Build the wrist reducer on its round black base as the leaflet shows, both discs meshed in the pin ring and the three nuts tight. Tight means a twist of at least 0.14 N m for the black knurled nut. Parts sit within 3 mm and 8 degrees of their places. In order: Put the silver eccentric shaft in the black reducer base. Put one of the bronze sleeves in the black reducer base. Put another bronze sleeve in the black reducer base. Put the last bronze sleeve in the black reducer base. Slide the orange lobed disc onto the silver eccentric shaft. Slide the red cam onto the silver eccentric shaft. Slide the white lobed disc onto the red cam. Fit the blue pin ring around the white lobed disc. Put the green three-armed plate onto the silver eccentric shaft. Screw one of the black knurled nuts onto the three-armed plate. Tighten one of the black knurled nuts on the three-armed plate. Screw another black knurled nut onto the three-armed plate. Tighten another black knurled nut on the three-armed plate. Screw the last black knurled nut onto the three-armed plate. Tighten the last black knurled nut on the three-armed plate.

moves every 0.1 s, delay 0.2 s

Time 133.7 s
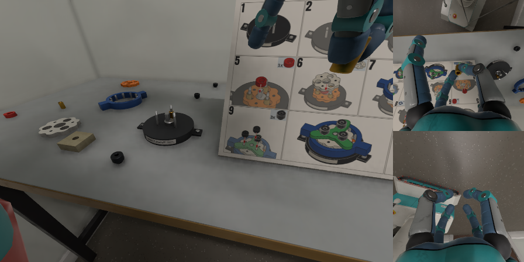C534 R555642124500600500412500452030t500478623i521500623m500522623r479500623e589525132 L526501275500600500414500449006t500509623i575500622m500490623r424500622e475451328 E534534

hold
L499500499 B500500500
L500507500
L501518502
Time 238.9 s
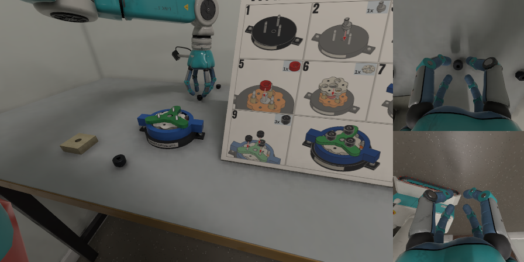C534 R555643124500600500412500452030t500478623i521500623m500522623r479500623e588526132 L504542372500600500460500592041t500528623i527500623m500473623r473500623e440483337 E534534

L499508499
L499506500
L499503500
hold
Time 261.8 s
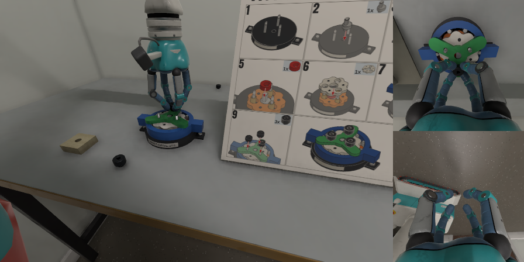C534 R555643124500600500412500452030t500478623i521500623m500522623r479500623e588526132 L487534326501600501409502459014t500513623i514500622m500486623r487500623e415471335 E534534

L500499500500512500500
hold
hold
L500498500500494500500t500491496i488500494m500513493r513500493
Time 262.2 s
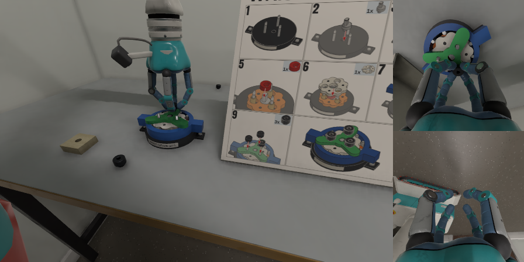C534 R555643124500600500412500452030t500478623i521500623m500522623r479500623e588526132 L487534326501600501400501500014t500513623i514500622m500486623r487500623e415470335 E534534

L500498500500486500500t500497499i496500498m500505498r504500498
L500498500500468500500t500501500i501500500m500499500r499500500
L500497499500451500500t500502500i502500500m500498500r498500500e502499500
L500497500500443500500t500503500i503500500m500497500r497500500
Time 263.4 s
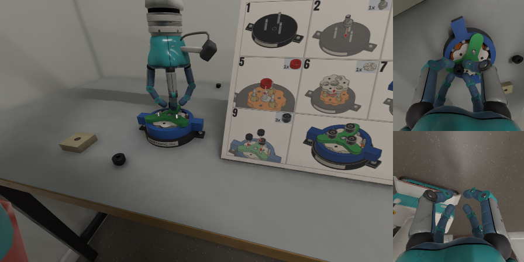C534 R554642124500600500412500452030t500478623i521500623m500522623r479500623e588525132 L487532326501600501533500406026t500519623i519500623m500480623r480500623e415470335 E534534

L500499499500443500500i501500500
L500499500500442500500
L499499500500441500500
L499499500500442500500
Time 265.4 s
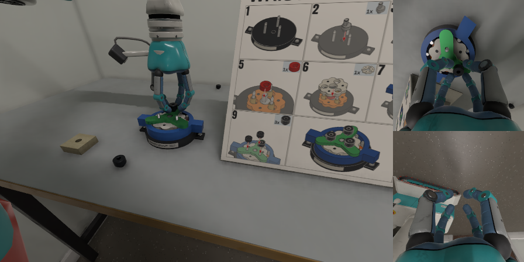C534 R555643124500600500412500452030t500478623i521500623m500522623r479500623e588526132 L487534326501600501410500543027t500520623i520500623m500480623r480500623e415477334 E534534

hold
Lt500495500i496500500m500505500r505500500
Lt500495500i496500500m500505500r505500500
Lt500499500i496500501m500505500r505500500
Lt500500499i498500500m500501499r500500499
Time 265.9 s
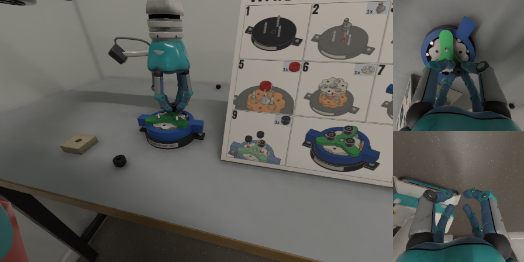C534 R555643124500600500412500452030t500478623i521500623m500522623r479500623e588526132 L487534326501600501410500543017t500515624i517500623m500484623r484500623e415477334 E534534

Lt500494497i494500497m500508496r508500496
Lt500488494i487500492m500514492r514500492
Lt500487494i485500491m500516491r517500491
Lt500490495i489500494m500513493r513500493
L500498500500513500500
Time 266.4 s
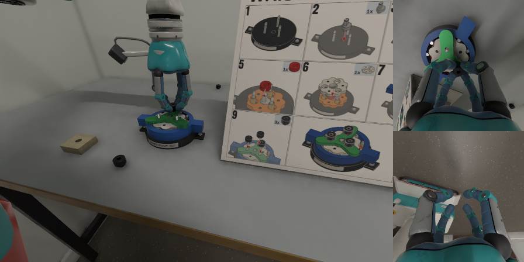C534 R555643124500600500412500452030t500478623i521500623m500522623r479500623e588526132 L487535326501600501410500544014t500514623i515500623m500486623r486500623e415477334 E534534

L500498500500537500500
L500498500500553500500
L500498500500558500500e500495500
L500498500500559500500i488500494r513500493
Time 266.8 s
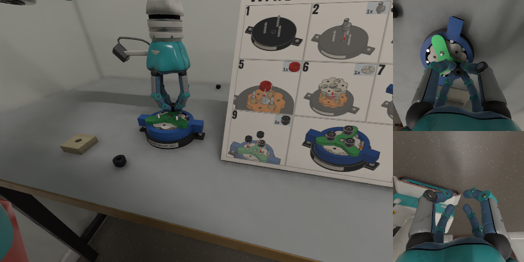C534 R555643124500600500412500452030t500478623i521500623m500522623r479500623e588526132 L487535326501600501432500573014t500514623i515500622m500486623r486500623e415477334 E534534

L500498500500559500500t500489495i487500493m500514493r514500493
L500498500500559500500t500488494i485500492m500516491r516500492
L500498500500559500500t500487493i483500491m500518490r518500490
L500499500500559500500e499494501
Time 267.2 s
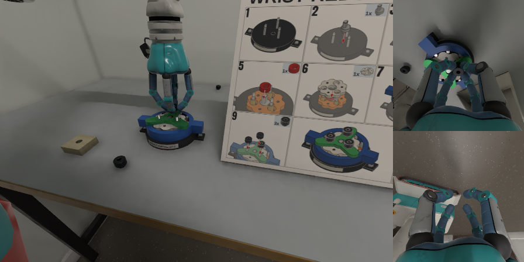C534 R555644124500600500412500452030t500478623i521500623m500522623r479500623e588526132 L487535326501600501514499599014t500514623i515500622m500486623r486500623e415476335 E534534

L500499500500559500500
L500498500500558500500
L500498500500559500500
L500498500500559500500
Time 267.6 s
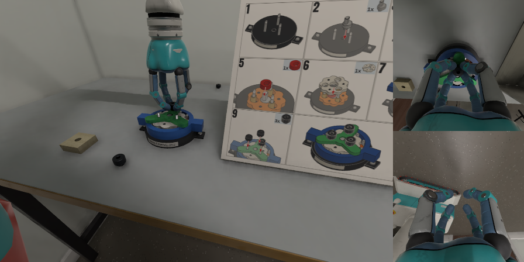C534 R555643124500600500412500452030t500478623i521500623m500522623r479500623e588526132 L487534326501600501586499551014t500513623i514500622m500486623r486500623e415473335 E534534

L500498500500559500500
L500498500500558500500e502496500
L500498500500559500500
L500499500500559500500
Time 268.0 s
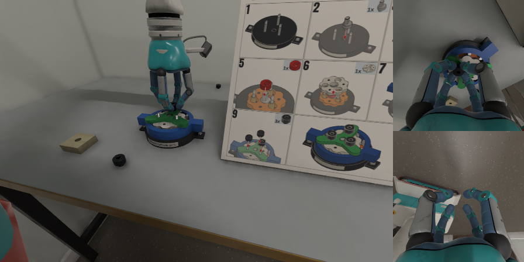C534 R555643124500600500412500452030t500478623i521500623m500522623r479500623e588526132 L487534326501600500593499464014t500513623i514500622m500486623r486500623e415473335 E534534

L500498500500559500500
L500498500500559500500
L500499500500558500500e501496500
L500498500500559500500
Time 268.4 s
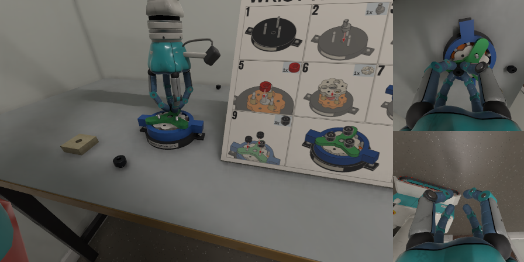C534 R555644124500600500412500452030t500478623i521500623m500522623r479500623e588526132 L487535326501600501530500405014t500513623i514500622m500486623r486500623e415472335 E534534

L500498500500559500500
L500498500500559500500
L500498500500559500500
L500498500500558500500
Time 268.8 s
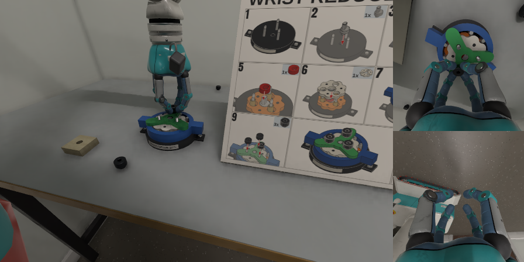C534 R555645124500600500412500452030t500478623i521500623m500522623r479500623e587527132 L487536326501600501444501417013t500513623i514500622m500486623r486500623e415472335 E534534

L500498500500559500500
L500498500500546500500e501496501
Re503502499 L500498500500521500500
Lt500489494i485500492m500516491r516500492
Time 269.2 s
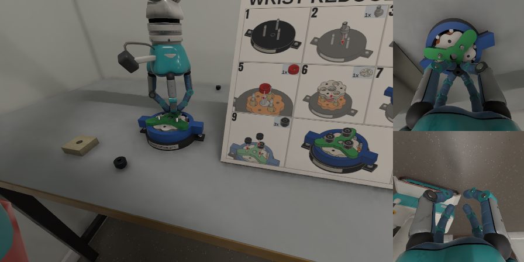C534 R555644124500600500412500452030t500478623i521500623m500522623r479500623e587526132 L487535326501600501401501489014t500513623i514500622m500486623r486500623e415471335 E534534

Lt500488494i484500491m499517490r517500491
Li483500490m499518489
L500498500500497500500t500494497i491500496m500510496r509500496
L500498500500492500500t500500499i500500501m500500501r501500500
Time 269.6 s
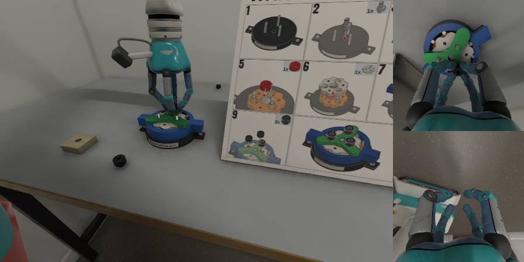C534 R555643124500600500412500452030t500478623i521500623m500522623r479500623e588526132 L487535326501600501400501499014t500513623i514500623m500486623r486500623e415469335 E534534

L500498500500479500500t500501500i501500500m500498500r499500500
L500498499500460500500t500502499i502500499m500497499r498500499
L500497499500448500500t500503500i503500499m500496499r497500499
L500497499500444500500t500504500i504500500m500496500r495500500
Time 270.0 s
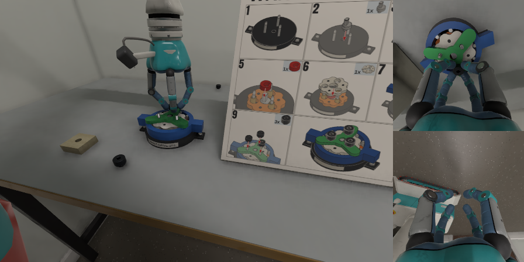C534 R555643124500600500412500452030t500478623i521500623m500522623r479500623e588526132 L487534327501600501403501475018t500516624i516500623m500485624r485500624e415469335 E534534

L500498500500443500500
L499498500500443500500m500498500
L499499500500443500500
L500499500500444500500
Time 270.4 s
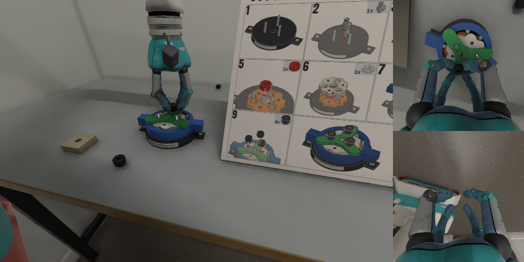C534 R555643124500600500412500452030t500478623i521500623m500522623r479500623e588526132 L487534326501600501455501411025t500520623i520500623m500481623r480500623e415470335 E534534

L500499500500444500500
L500499499500443500500e501500500
L500499499500444500500
L500498500501443500500
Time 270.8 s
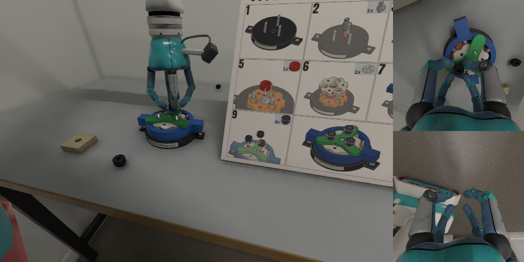C534 R555643124500600500412500452030t500478623i521500623m500522623r479500623e588526132 L487534326501600500538500408026t500520623i520500623m500480623r480500623e415471335 E534534

L500499500501444500500
L500499499500444499500
L499499499500443499500
L499499500500444500500e500499500
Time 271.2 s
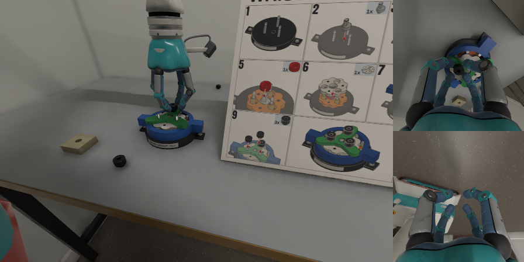C534 R555643124500600500412500452030t500478623i521500623m500522623r479500623e588526132 L487534326501600501595500469027t500520623i520500623m500480623r480500623e415472335 E534534

L500499500500444500500
L500498500500444500500
L500499499500444500500
L500500500500444500500
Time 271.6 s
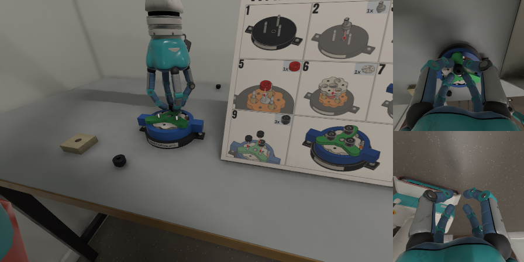C534 R554643124500600500412500452030t500478623i521500623m500522623r479500623e588526132 L487534326501600501586499552027t500520623i520500623m500480623r480500623e415472335 E534534

L500500500500443500500
L500500500500444500500
L500500499500444500500e501502500
L500500500500443500500
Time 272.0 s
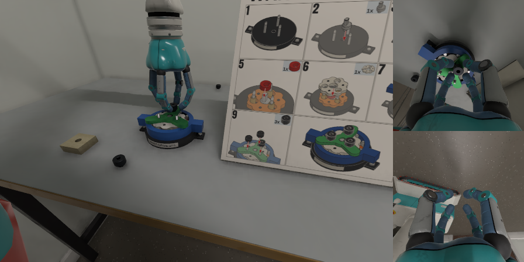C534 R555643124500600500412500452030t500478623i521500623m500522623r479500623e588526132 L487534326501600501517499599027t500520623i520500623m500480623r480500623e415474335 E534534

L500500500500456500500
L500500500500479500500
hold
hold
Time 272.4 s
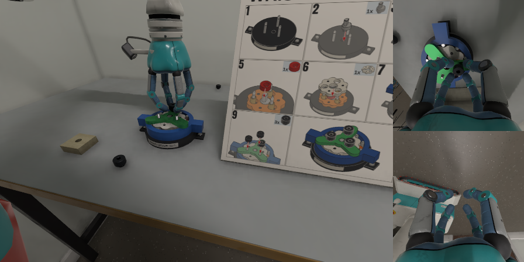C534 R555643124500600500412500452030t500478623i521500623m500522623r479500623e588526132 L487535326501600500449500586027t500520623i520500623m500480623r480500623e415476335 E534534

Lt500495500i496500500m500504500r505500500
Lt500494500i495500500
Lt500494500i495500500m500505500r506500500
Lt500494500i495500500m500505500r506500500
Lt500499499i499500500m500505500r506500500
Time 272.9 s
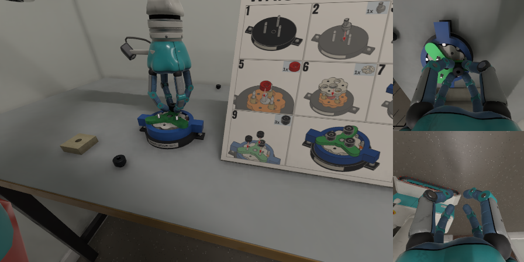C534 R555643124500600500412500452030t500478623i521500623m500522623r479500623e588526132 L487535326501600500448500585020t500516624i518500623m500482623r483500623e415476335 E534534

Lt500497499i498500499m500502499r503500499
Lt500492496i490500495m500508495r509500495
Lt500488494i484500492m500514492r515500491
L499499499500504500500i486500493m500513493r513500492
L499499499500523500500
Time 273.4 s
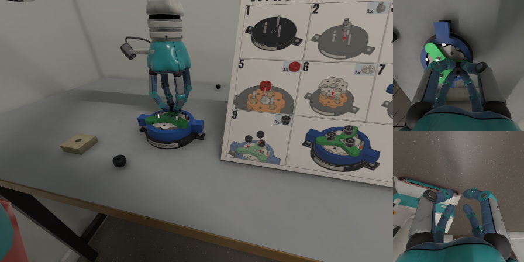C534 R555643124500600500412500452030t500478623i521500623m500522623r479500623e588526132 L487535326501600501448500585015t500514624i515500623m500485623r487500624e415476335 E534534

L500498499500543500500r513500493
L500498499500552500500t500489494i485500492m500514493r515500492e501493501
L499498500500554500500t500487493i483500491m500516491r517500490
L499498500500554500500i482500490m500517491r518500490
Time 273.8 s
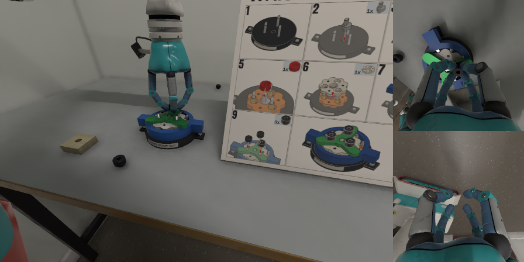C534 R555643124500600500412500452030t500478623i521500623m500522623r479500623e588526132 L487535326501600501489500599014t500513623i515500623m500486623r487500623e415475335 E534534

L499498500500554500500
L500498500500554500500
L500498500500554500500
L499498500500554500500
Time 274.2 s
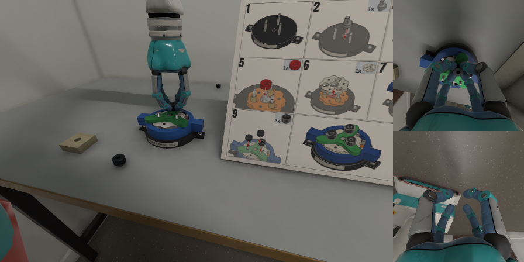C534 R555643124500600500412500452030t500478623i521500623m500522623r479500623e588526132 L487534326501600500565499576014t500513623i514500623m500486623r487500623e415473335 E534534

L499498500500554500500e500495500
L500498500500554500500
L500498500500554500500
L500498500500554500500
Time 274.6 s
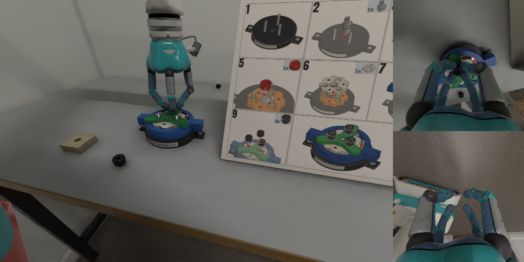C534 R555643124500600500412500452030t500478623i521500623m500522623r479500623e588526132 L487534326501600500600499503014t500513623i514500623m500486623r487500623e415472335 E534534

L500498501500554500500
L500498501500554500500
L500498500500555500500e501496500
L500498500500555500500
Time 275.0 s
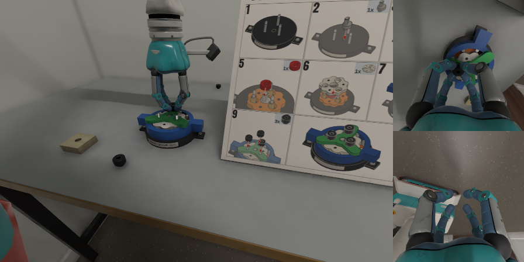C534 R555643124500600500412500452030t500478623i521500623m500522623r479500623e588526132 L487534326501600501571500429014t500513623i514500623m500486623r487500623e415472335 E534534

L500498500500550500500
L500498500500531500500
L500498500500511500500
L501498500500502500500
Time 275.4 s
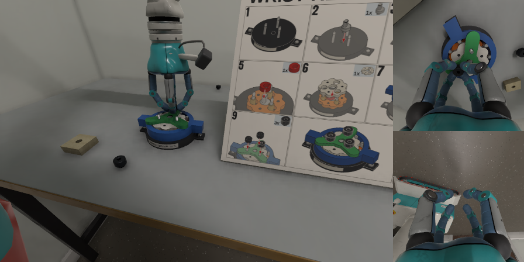C534 R555644124500600500412500452030t500478623i521500623m500522623r479500623e588526132 L487535326501600501503501400014t500513623i514500623m500486623r487500623e415472335 E534534

hold
L500498500500503500500t500484491i479500488m500520488r522500487
L500498500500517500500t500477485i470500478m500530478r531500477
L500498500500533500500t500476483i468500475m500532475r533500474
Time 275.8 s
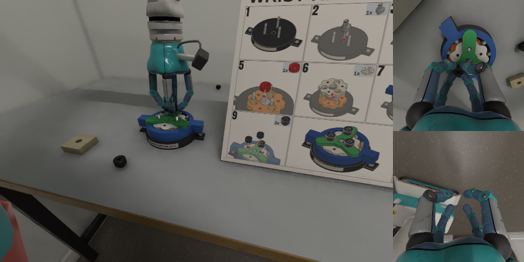C534 R555644124500600500412500452030t500478623i521500623m500522623r479500623e588526132 L487535326500600501498501400014t500513623i514500623m500486623r487500623e415472335 E534534

L501498501500544500500t500476483i467500475
L501498501500552500500m500533474e501494501
L501498501500555499500t500477484
L501497501500556499500
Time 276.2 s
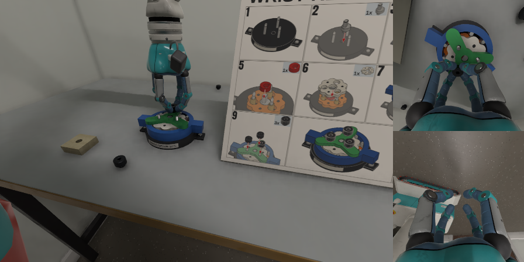C534 R555643124500600500412500452030t500478623i521500623m500522623r479500623e588526132 L487535326500600501448501414012t500512622i514500622m500486622r487500623e415471335 E534534

L501498500500556500500
L501498500500551500500
L501498498500533500500
Li466500474m500532476r529500477
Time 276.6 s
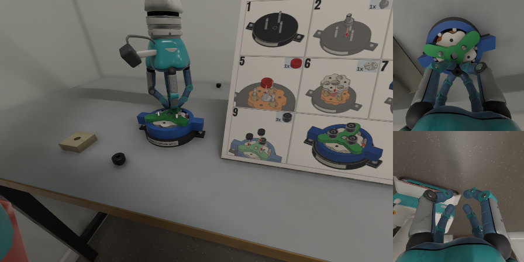C534 R555642124500600500412500452030t500478623i521500623m500522623r479500623e589525131 L487534327501600501402501480012t500512623i515500623m500486622r489500622e415468335 E534534

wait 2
Lt500487493i480500489m500518489r516500490
Lt500501500i499500500m500501500r501500500
Lt500501500i501500500m500499500r499500500
Lt500502500i502500500m500498500r498500500
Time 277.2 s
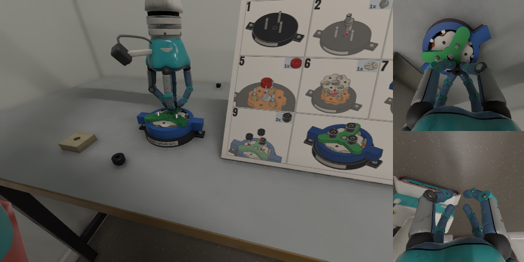C534 R555642124500600500412500452030t500478623i521500623m500522623r479500623e589525131 L487534327501600501400501498013t500512623i516500623m500486622r489500622e415468335 E534534

L500499499t500503499i504500500m500497499r498500499
Lt500506499i506500499m500494499r494500499
Li503500499m500495500r493500499
Li502500500m500497501r494500500
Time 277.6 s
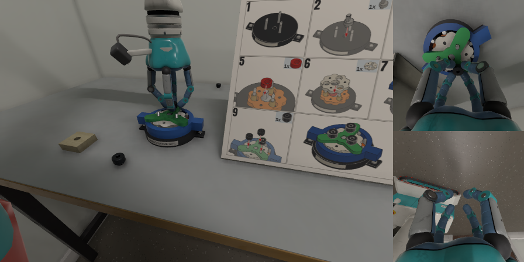C534 R555642124500600500412500452030t500478623i521500623m500522623r479500623e589525131 L487533326501600501400501499019t500516623i518500624m500484623r485500623e415468335 E534534

Lr497500501
hold
hold
Li499500500
